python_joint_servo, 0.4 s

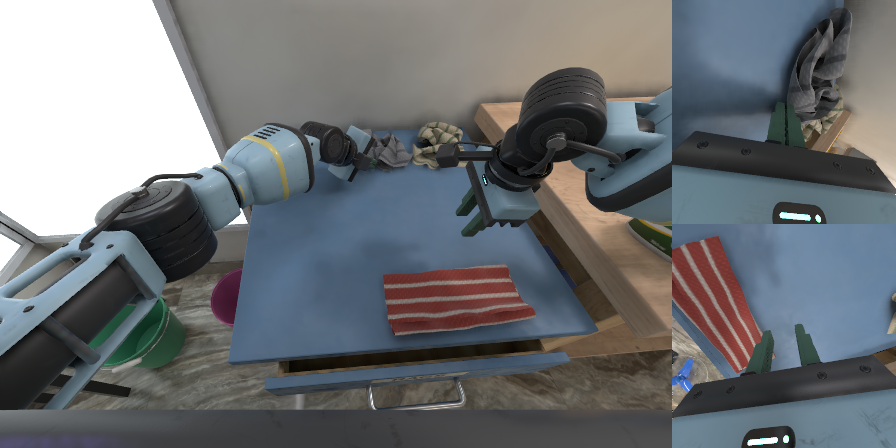R joints 112 51 -76 117 -98 95 -26, 489 -226 222, 14 2 -99, 99 0 14, 31. L joints 105 -3 -83 38 85 -33 -103, 746 -90 139, 51 -57 -65, 44 -47 76, 2. Torso joints 357. Base. Head 0 52. Camera 206 0 572, 62 0 -79, 0 -100 0
right.servo_j([1.948, 0.888, -1.319, 2.033, -1.718, 1.651, -0.455])
right.gripper.move(0.031)
left.servo_j([1.828, -0.052, -1.445, 0.656, 1.481, -0.580, -1.799])
left.gripper.move(0.002)
torso.move(0.357)
base.move(0.000, 0.000, 0.000)
head.move(0.000, 0.906)

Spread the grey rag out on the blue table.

right.servo_j([1.948, 0.887, -1.319, 2.034, -1.718, 1.652, -0.454])
left.servo_j([1.843, -0.012, -1.480, 0.740, 1.432, -0.586, -1.691])
left.gripper.move(0.000)
